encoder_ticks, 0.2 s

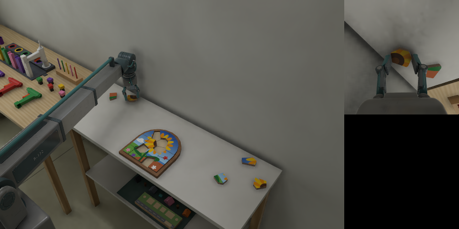R joints -17 86 207 207 0 -86 -41, 886 249 26, 1 0 -100, -84 54 0, 51. Torso joints 603. Base. Camera -45 -809 1116, 57 48 -66, 63 -78 -2
1859,3028,207,207,2047,1071,1581,51,603,0,0,2048

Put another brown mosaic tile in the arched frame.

1859,3043,206,206,2047,1056,1581,46,603,0,0,2048
